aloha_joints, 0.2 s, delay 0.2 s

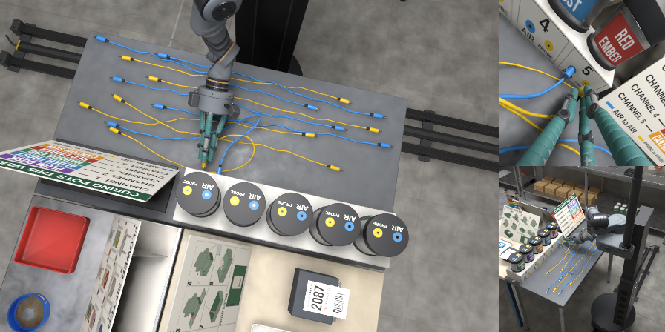R joints -56 110 102 88 -27 -78 104, 560 -94 50, 87 -2 -50, 50 -2 87, 15. Torso joints 949. Base. Camera 773 46 1058, -20 -1 -98, -19 98 3
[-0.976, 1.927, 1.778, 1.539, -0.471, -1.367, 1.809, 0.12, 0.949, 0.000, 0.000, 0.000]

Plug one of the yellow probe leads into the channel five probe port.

[-0.973, 1.901, 1.783, 1.514, -0.453, -1.358, 1.817, 0.00, 0.949, 0.000, 0.000, 0.000]
